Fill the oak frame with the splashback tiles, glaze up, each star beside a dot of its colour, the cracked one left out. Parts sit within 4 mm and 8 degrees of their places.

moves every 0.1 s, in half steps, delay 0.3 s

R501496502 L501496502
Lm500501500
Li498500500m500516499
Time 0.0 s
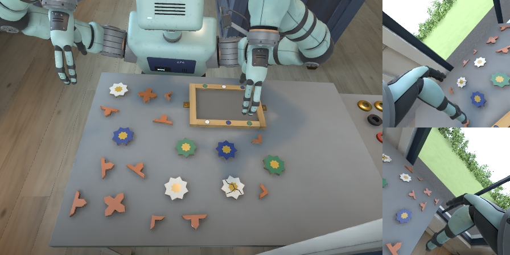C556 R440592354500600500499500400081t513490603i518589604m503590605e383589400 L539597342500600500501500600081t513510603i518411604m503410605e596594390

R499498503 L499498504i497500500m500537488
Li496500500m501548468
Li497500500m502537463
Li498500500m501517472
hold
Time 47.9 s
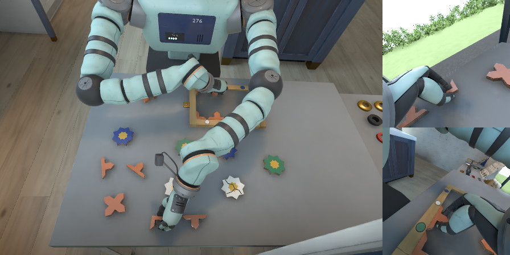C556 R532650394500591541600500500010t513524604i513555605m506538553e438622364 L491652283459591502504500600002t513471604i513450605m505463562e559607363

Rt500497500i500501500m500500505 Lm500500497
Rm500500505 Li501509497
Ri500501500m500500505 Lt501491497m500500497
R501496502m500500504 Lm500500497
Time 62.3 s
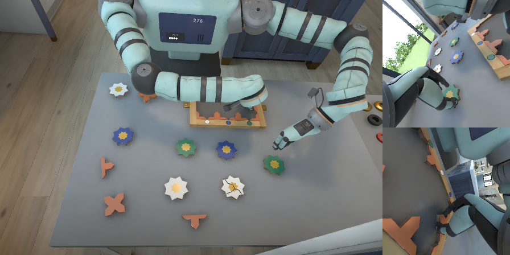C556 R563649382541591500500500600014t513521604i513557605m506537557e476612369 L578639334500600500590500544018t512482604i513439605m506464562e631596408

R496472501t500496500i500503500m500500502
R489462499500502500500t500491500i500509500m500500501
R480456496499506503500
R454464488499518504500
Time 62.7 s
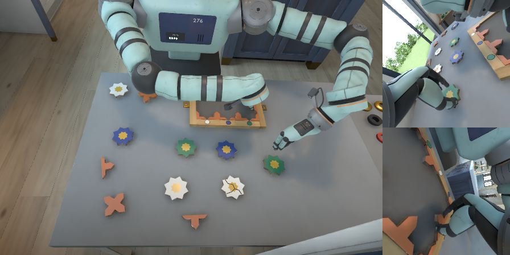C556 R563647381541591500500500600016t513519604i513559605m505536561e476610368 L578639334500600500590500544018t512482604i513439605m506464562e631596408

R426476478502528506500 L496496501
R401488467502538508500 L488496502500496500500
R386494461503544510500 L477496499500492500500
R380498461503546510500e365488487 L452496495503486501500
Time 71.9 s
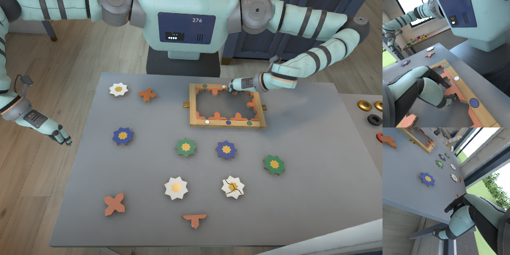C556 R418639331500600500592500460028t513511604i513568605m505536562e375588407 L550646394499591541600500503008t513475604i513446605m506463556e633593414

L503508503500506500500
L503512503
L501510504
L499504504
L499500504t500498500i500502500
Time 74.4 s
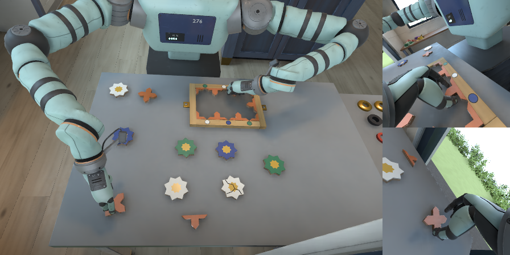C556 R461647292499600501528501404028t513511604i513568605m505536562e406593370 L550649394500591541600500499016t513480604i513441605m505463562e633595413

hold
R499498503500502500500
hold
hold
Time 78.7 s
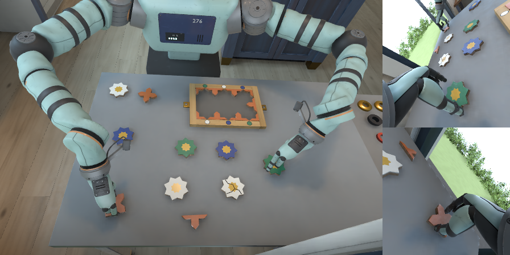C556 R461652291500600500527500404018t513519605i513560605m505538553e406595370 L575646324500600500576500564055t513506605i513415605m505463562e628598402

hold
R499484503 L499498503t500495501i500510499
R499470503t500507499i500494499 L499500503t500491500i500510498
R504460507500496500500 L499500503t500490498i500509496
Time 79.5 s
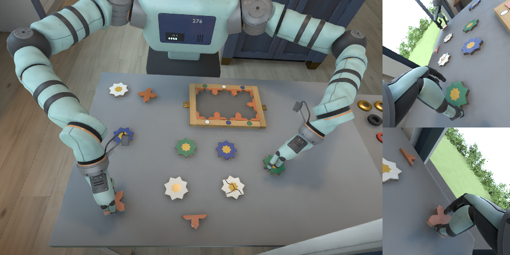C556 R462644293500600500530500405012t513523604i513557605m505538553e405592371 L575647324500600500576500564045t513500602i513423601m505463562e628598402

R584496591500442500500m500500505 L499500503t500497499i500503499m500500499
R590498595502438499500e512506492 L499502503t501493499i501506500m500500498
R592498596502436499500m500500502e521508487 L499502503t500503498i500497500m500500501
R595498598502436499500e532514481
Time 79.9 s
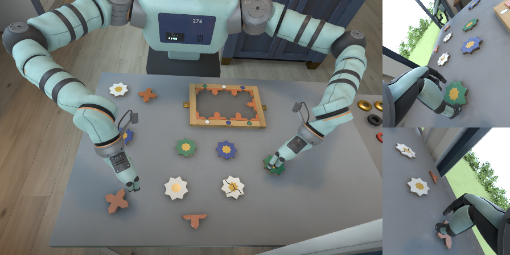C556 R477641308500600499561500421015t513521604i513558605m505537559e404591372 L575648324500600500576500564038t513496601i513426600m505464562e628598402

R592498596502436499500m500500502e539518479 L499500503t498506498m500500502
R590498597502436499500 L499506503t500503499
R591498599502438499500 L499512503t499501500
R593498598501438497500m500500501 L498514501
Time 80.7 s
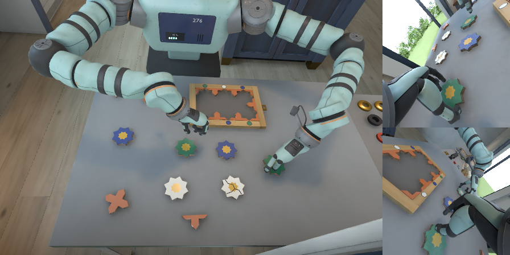C556 R518641348500600500600500504015t513520604i513559605m505537562e424597363 L575652324500600500576500564042t512498599i513424600m505463563e628600402

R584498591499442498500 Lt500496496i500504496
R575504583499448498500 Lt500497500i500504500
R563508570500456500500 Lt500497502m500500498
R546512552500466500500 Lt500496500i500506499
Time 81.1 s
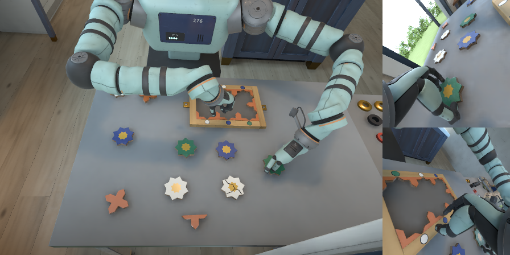C556 R538642368500600500588500548015t513520604i513559605m505537562e446601360 L575653324500600500576500564034t513492593i513429592m505463563e628601402

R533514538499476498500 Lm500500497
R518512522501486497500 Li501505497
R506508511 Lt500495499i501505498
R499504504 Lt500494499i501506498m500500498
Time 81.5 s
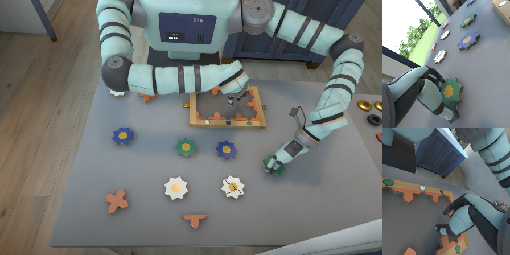C556 R549645380499600500571500570015t513520604i513559605m505537562e462604362 L575653324500600500576500564032t513492593i513431593m505463561e628601402

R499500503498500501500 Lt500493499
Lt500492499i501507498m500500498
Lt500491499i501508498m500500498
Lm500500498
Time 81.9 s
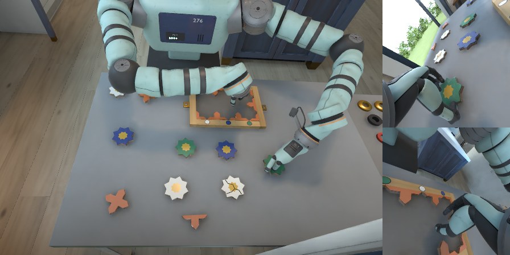C556 R550646381500600500569500572015t513520604i513559605m505537562e464605363 L575653324500600500576500564033t513492593i513431592m505463558e628601402

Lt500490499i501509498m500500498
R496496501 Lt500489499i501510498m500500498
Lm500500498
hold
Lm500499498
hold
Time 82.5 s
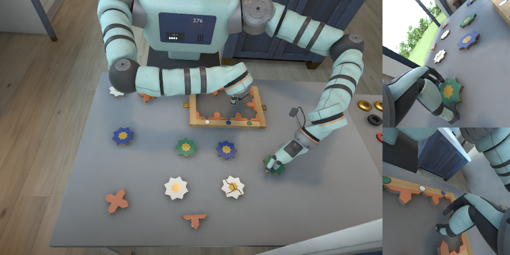C556 R550646381500600500569500572015t513520604i513559605m505537562e464605363 L575653324500600500576500564033t513492593i513431592m505463555e628601402

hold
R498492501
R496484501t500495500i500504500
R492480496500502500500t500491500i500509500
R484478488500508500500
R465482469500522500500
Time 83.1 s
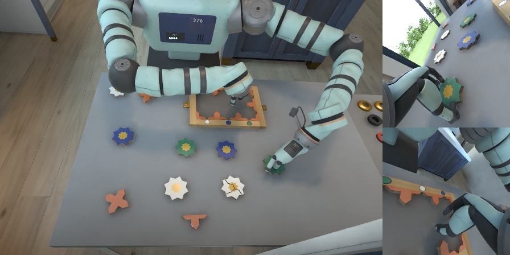C556 R550645381500600500569500572015t513520604i513559605m505537562e464604363 L575653324500600500576500564033t513492593i513431592m505462553e628601402

R445488448499534498500
R427492429499546498500e403488487
R414496416500554500500e393484495
R408498412500556500500
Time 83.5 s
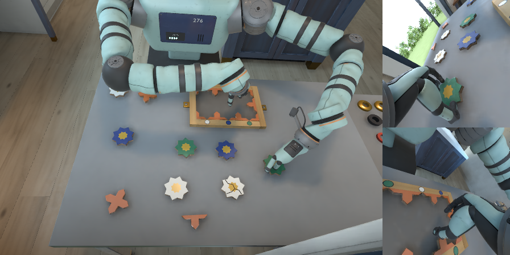C556 R545642376500600500577500563028t513512604i513567605m505537562e454602361 L575653324500600500576500564033t513492593i513431592m505462553e628601402

R408496412500556500500
R409496414501558502500
R410498411501558502500
R410498411500558500500
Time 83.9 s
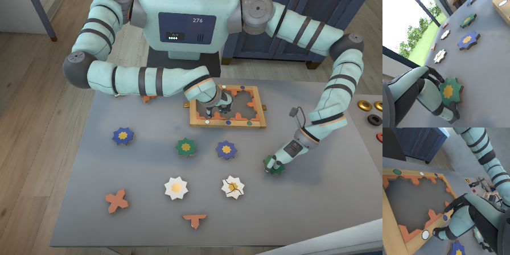C556 R529641360501600500594499533028t513511604i513568605m505537562e435600361 L575653324500600500576500564033t512492593i513431592m505462553e628600402

R410496411500556500500
R408496412498556501500
R408498412498558501500
R411498413498558501500
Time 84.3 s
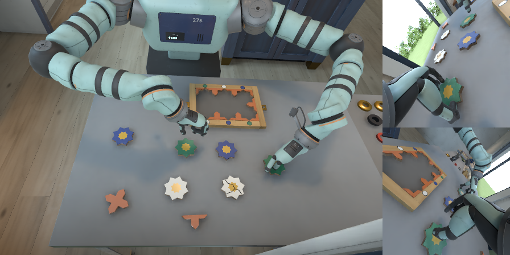C556 R506641338501600501599500484028t513511604i513568605m505537562e413596367 L575653324500600500576500564033t512492593i513431592m505462553e628601402

R411496413498558501500
R413496413498556501500
R416498416498554501500
R425506425501548502500e502494499
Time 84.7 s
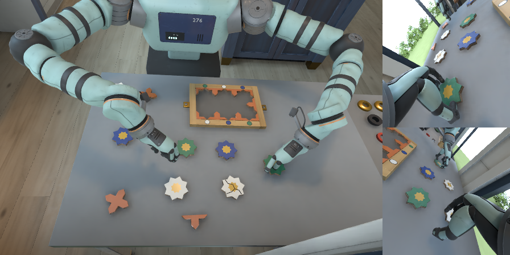C556 R489642321501600500586499448028t513511604i513568605m505537562e406594371 L575653324500600500576500564033t512492593i513431592m505462553e628601402

R435514437499542503500
R451520453498532501500
R466522467498522501500
R482518483498512501500
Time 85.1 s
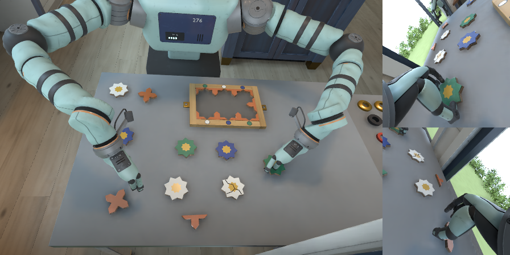C556 R469643301501600501555500416028t513511604i513568605m505537562e403592372 L575653324500600500576500564033t512492593i513431592m505462553e628601402

R494512494498506501500
R497504499
hold
hold
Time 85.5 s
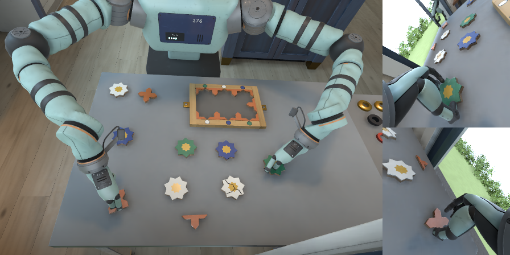C556 R462647294501600500542499409028t513511604i513568605m505537562e404594372 L575653324500600500576500564033t512492593i513431592m505462553e628601402

hold
hold
R501498504
hold
R501496504
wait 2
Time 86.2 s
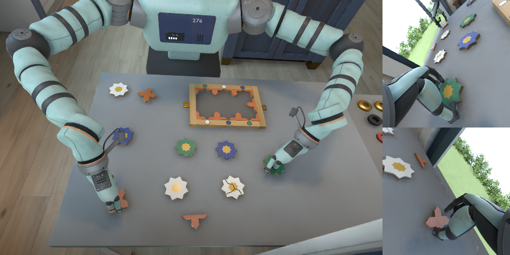C556 R462648294500600499542499409028t513511604i513568605m505537562e404595371 L575653324500600500576500564033t512492593i513431592m505462553e628601402

hold
R497498499
R495500497502500499500
R497506499
R499510503t500503500i500497500
R499510503t500506500i500495500
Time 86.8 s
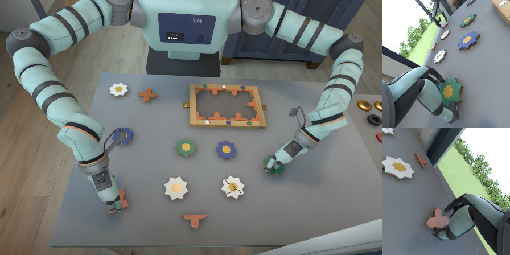C556 R462648293500600500542499409028t513511604i513568605m505537562e404595371 L575653324500600500576500564033t512492593i513431592m505462553e628601402

R499508503
R499506503t500505500i500496500
Ri500496500
R501500502t500500501i500499500
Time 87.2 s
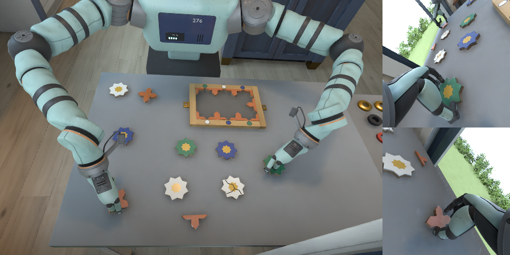C556 R462651293500600500542500409024t513515604i513564605m505537562e405596371 L575653324500600500576500564033t512492593i513431592m505462553e628601402

Rt500503500i500497500
Rt500507499i500494499m500500497
Rt501510498i501491499
hold
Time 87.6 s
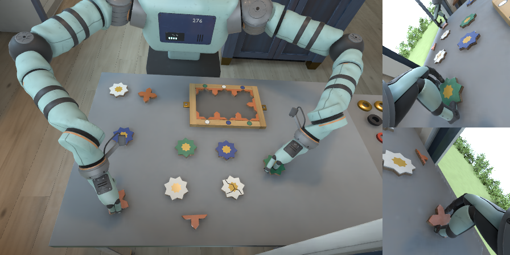C556 R462652293500600500542500409020t513517605i513562605m505537562e405597371 L575653324500600500576500564033t512492593i513431592m505462553e628601402

Rt501511498i501490498m500500497
Ri501490498
Rm500500497
Rm500500497
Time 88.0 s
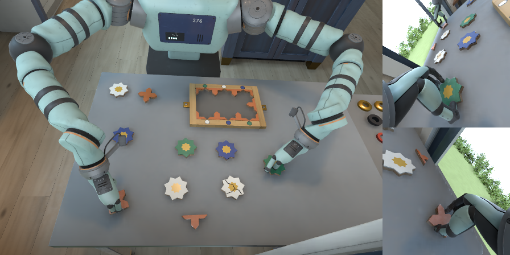C556 R462652293500600500542500409017t513519604i513560605m505537559e405597371 L575653324500600500576500564033t512492593i513431592m505462553e628601402

hold
R499494503
R499484503m500500498
R499472504
R505460509500496500500
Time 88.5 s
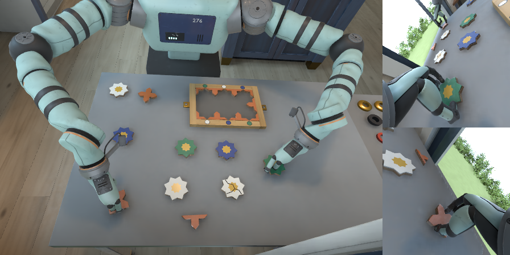C556 R462652293500600500542500409017t513519604i513560605m505537555e405597371 L575653324500600500576500564033t512492593i513431592m505462553e628601402

R514454517500490500500
R533462536500480500500
R552476557500466500500
R570486574500454500500
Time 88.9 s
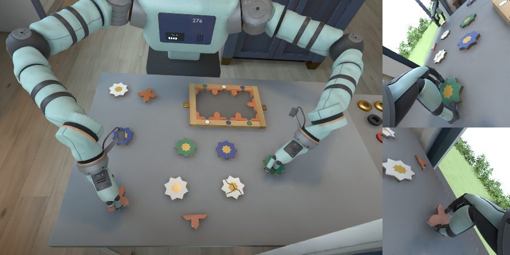C556 R463646294500600500544500410017t513519604i513560605m505537553e404594371 L575653324500600500576500564033t512492593i513431592m505462553e628601402

R583494587500446500500e507502496
R589498593500442500500
R592498594502442499500
R592498594502442499500
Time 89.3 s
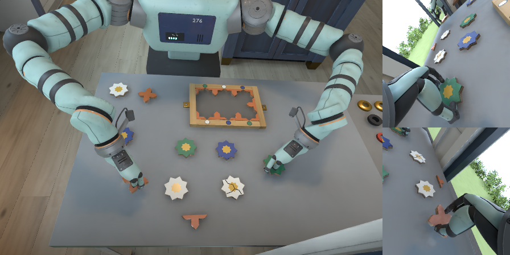C556 R478641309500600499571500429017t513519604i513560605m505537553e404592372 L575653324500600500576500564033t512492593i513431592m505462553e628601402

R590498595502442499500
R590498597502442499500
R592498596502440499500
R592498594502440499500
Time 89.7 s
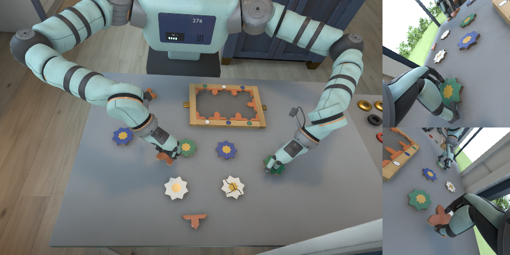C556 R498641329499600500594500466017t513519604i513560605m505537553e410594368 L575653324500600500576500564033t512492593i513431592m505462553e628601402

R592498594501442497500
R590498595501442497500
R589496593500442500500
R586496592500444500500
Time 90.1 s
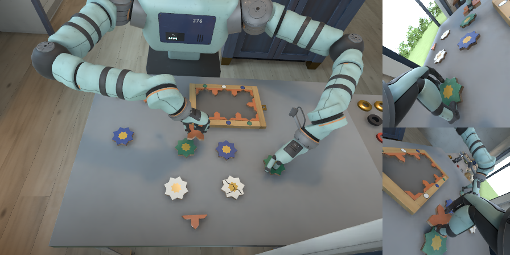C556 R518641349500600500600500510017t513519604i513560605m505537553e425598362 L575653324500600500576500564033t512492593i513431592m505462553e628601402

R583498589499446498500
R575504581501452497500
R562510568502460499500
R546514552500470500500
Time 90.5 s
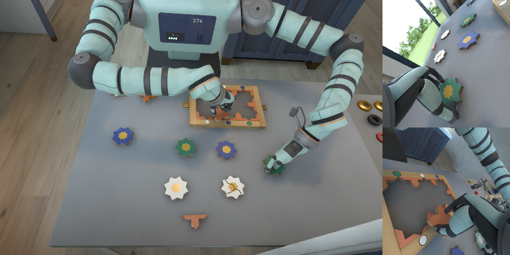C556 R538642369499600500586501551017t513519604i513560605m505537553e447601360 L575653324500600500576500565033t512492593i513430592m505462553e628601402

R531514536499478498500
R518512522499486498500
R507508510
hold
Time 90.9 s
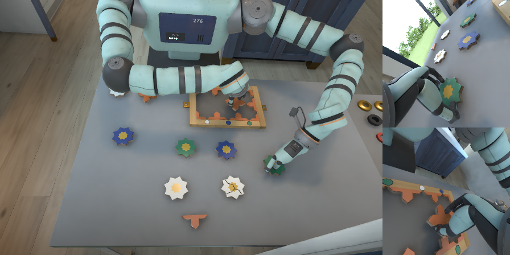C556 R550645380499600500571500570017t513519604i513560605m505537553e463604363 L575653324500600500576500564033t512492593i513430592m505462553e628601402

hold
hold
hold
hold
R496498501
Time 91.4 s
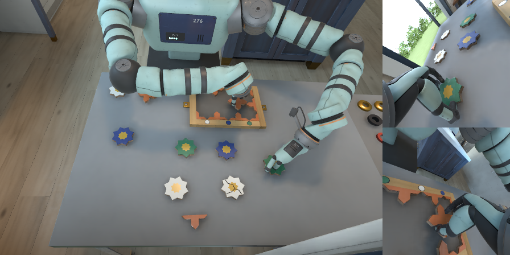C556 R551646381500600500570500572017t513519604i513560605m505537553e464606363 L575653324500600500576500564033t512492593i513430592m505462553e628601402

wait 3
R499502503
R497508503
R496510501
R498510501
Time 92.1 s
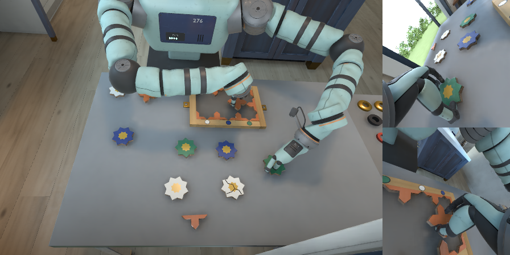C556 R551647381500600500570500572017t513519604i513560605m505537553e464606363 L575653324500600500576500564033t512492593i513430592m505462553e628601402

R499506503
R499502503t500508499i501492499m500501499
Rt500503500i500497500m500501500
R499496503t500499500i500501500m500499500
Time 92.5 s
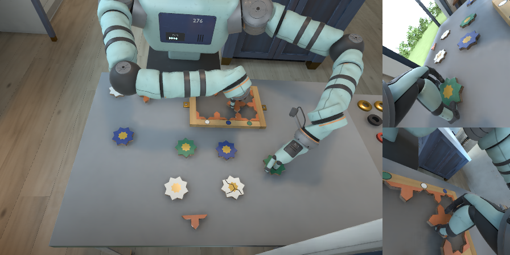C556 R551649381500600500570500572017t513519604i513560605m505537553e464607363 L575653324500600500576500564033t512492593i513431592m505462553e628601402

R496494501t500499500m500499501
R496494501t500498500i500502500
Rt500498500i500502500e502494499
R499496503t500496500i500504500
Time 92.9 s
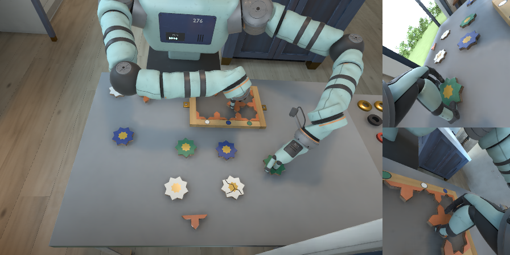C556 R551649381500600500570500572019t513518605i513561605m505537553e464608363 L575653324500600500576500564033t512492593i513430592m505462553e628601402

hold
Ri500502500m500500504
R499496503m500500505 Lt501490498
R499488503m500500505
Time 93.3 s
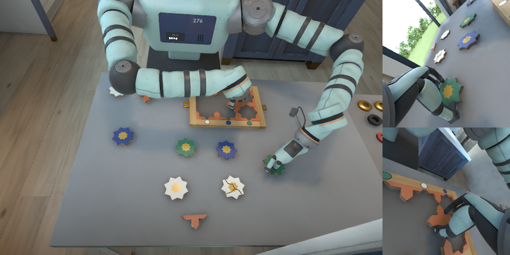C556 R551649381500600500570500572024t513515605i513565605m505537554e464607363 L575653324500600500576500564033t512492593i513430592m505462553e628601402

R499478503500502500500t500504500i500497500m500500506
R502470508501504497500t500506500i500495500
R509464514504508494500
R521472527511516488500t500505500i500495500
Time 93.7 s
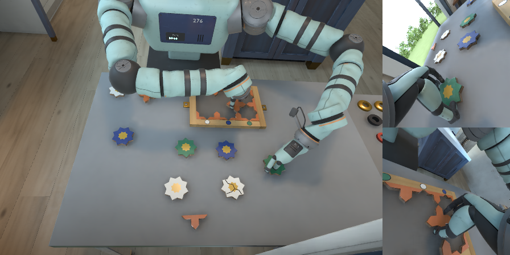C556 R551648381500600500570500572025t513514605i513565605m505536559e464606363 L575653324500600500576500564033t513492593i513430592m505462553e628601402

R536484541517526482500t500503499
R543498549518530477500t500507498i500493498m500500498
R543506549515530476500t500501500i500499500m500501500
R535510543512526479500t500503499i500496499m500500499
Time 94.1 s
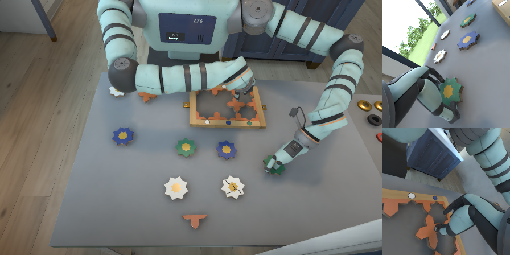C556 R556642387508599507578489562015t513520605i513559605m505536562e464606363 L575653324500600500576500564033t513492592i513430592m505462553e628601402

R526512534509520482500t500498501i500502501m500500501
R513510521505512488500
R506506511503506495500
R502502506t500499500
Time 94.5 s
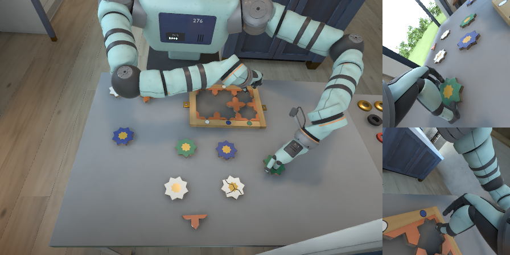C556 R565644396525596513585472544010t513523604i513556605m505537562e464613364 L575653324500600500576500564033t513492592i513430592m505462553e628601402

hold
hold
R497496503
R497498503
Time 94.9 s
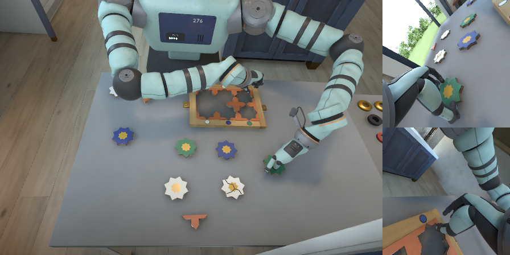C556 R566645397528595514586469542013t513521604i513558605m505536562e464614365 L575653324500600500576500564033t513492592i513430592m505462553e628601402

R497504503
R497510503499500498500
R498512501
R498508501
R501502504
R504500505
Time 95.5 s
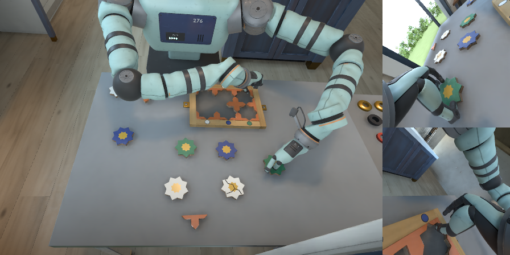C556 R566647397528595514585469542013t513521604i513558605m505536562e464616365 L575653324500600500576500564033t513492592i513430592m505462553e628601402

R504500505
R504498505
R504498505
R504498505t500499501
